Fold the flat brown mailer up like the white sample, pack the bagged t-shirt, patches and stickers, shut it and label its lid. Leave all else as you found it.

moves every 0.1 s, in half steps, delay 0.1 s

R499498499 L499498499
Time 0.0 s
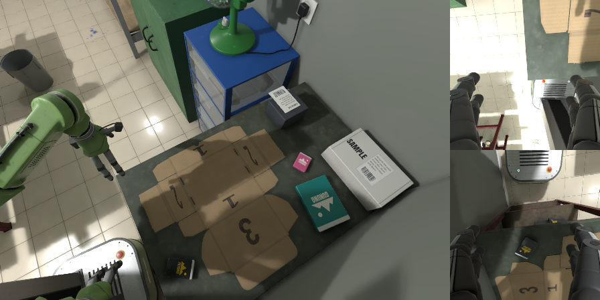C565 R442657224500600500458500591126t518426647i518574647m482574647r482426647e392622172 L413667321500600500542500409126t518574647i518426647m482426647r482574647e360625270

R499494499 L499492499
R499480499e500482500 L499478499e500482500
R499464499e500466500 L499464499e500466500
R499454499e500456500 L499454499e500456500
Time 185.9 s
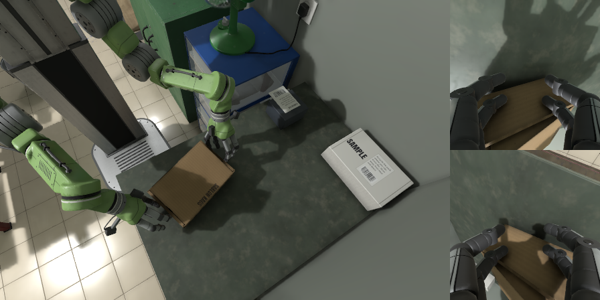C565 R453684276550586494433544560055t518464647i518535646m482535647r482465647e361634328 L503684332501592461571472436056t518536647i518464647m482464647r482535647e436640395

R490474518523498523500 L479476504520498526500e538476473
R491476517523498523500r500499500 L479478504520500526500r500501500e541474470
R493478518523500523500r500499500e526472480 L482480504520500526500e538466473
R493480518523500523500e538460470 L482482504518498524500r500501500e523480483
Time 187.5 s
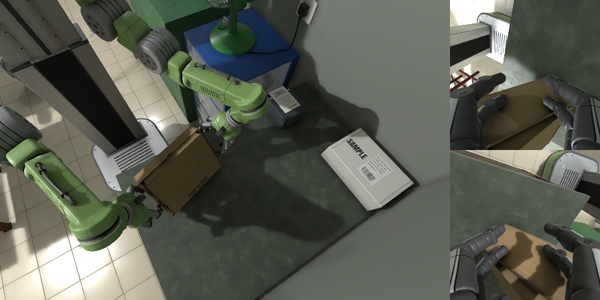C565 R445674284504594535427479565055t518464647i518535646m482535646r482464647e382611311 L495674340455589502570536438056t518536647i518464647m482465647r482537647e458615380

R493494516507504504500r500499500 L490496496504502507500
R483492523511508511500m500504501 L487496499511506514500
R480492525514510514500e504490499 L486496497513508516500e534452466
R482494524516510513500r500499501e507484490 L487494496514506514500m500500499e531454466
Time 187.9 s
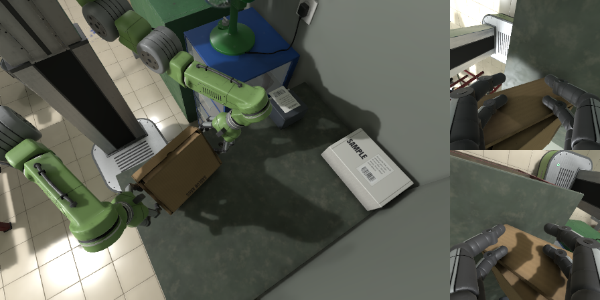C565 R443674285500592538430473566055t518464647i518536646m482536646r482464646e382610310 L494674340451587507566542438056t518536647i518464647m482465647r482536646e460612378

R489494517e507484490 L489494494508504509500r500499500e521472476
L490496496501500501500e506494492
R507496504493500490500 L493500496490496493500
R514500500484496482500 L497500494482494484500m500500501r500499501
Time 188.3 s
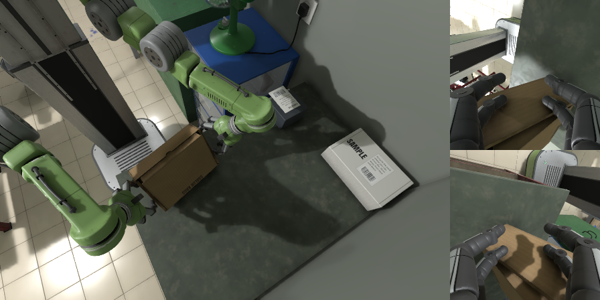C565 R440674288496590544435464567055t518464647i518535646m482536647r482465647e382609309 L494674340446583514561550438056t518536647i518464647m482464646r482536646e464606374

R518502496479496476500 L500502492477494477500
R521504493475496472500r500498500 L503506489473494473500r500499501
R524508490473494467500m500503500 L504510487472494472500r500499500
R525512489473494467500 L504512484472494472500
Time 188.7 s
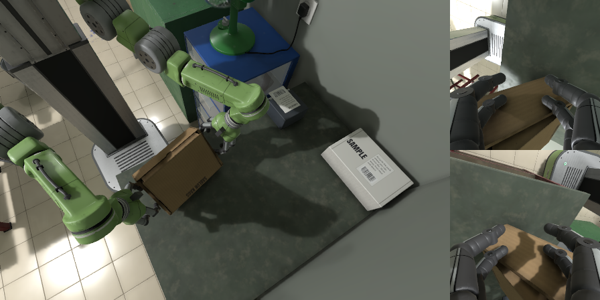C565 R443675285509595530429485569055t518464647i518535646m482536647r482465647e377618315 L496675339459591499569530434056t518536647i518464647m482464646r482535647e456616381

R525514486475496469500 L506514483472494472500m500501500
R525516486473496467500 L507516482470494470500m500502500
R525518486473496467500 L509520480470496470500r500500499
R523520489475498466500 L510522479472498472500r500501499
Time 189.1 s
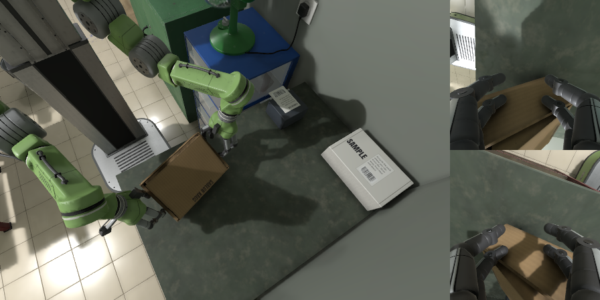C565 R449678280529595512426515566055t518464647i518535646m482536647r482465646e370628321 L499678336480596479574501433056t518536647i518464647m482463647r482535647e446628388

R523522492476500467500r500498501 L511522477472500472500
R523524492475500469500m500502500 L510524479472500472500m500503500
R520524494477500472500 L507526482475498474500
R514524497482498476500 L504526484477498477500
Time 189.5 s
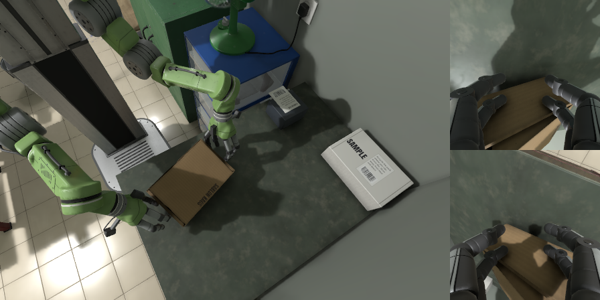C565 R454684276549587494432542560055t518464647i518535646m482537647r482465647e362636327 L504684332500592461572473436056t518536647i518464647m482464647r482536646e437637394

R510522501489498483500 L501520487484500484500
R506518503494500489500 L499514493492500491500
R497508497 L503508503r500500501
R489502489r500498500 L508502511
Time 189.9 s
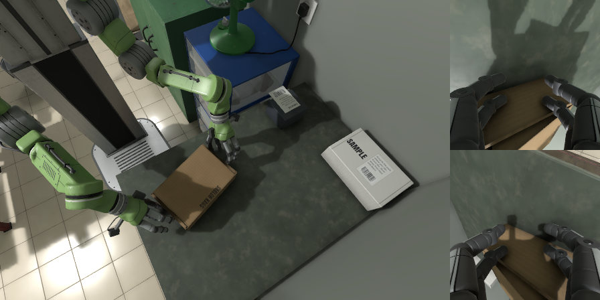C565 R456688274559580486438556555055t518464647i518536646m482536646r482464647e358639331 L506688330510587452568459439056t518536647i518464647m482464647r482536646e432641398

Rm500501500 L508498511
R493498496m500499500r500501500 Lm500499500
R497498500m500498500
Rr500502500
